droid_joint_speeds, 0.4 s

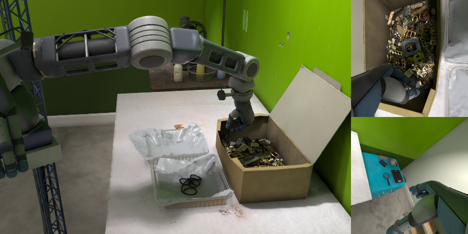R joints -19 10 12 115 -43 30 63, 639 67 382, 0 0 -100, 100 0 0, 81, tips 13 -10 103, 18 89 104, 3 90 105, -11 90 102. L joints 54 78 -47 54 49 59 -67, 360 745 96, -59 -17 -79, -68 -42 60, 0, tips 13 -32 104, 14 -46 105, 6 -37 58, -8 -34 51. Torso joints 590. Camera 1139 8 645, -75 50 -43, 56 83 -1

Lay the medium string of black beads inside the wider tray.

[0.00, 0.00, 0.00, 0.00, 0.00, 0.00, 0.00, 0.00, 0.000, 0.000, 0.000, 0.000, 0.000, 0.000, 0.000, 0.000, 0.000, 0.000, 0.000, 0.000, 0.00, -0.42, 0.16, 0.43, 0.15, -0.13, -0.24, 1.00, 0.000, 0.000, 0.000, 0.000, 0.000, 0.000, 0.000, 0.000, 0.000, 0.000, 0.000, 0.000, 0.000]
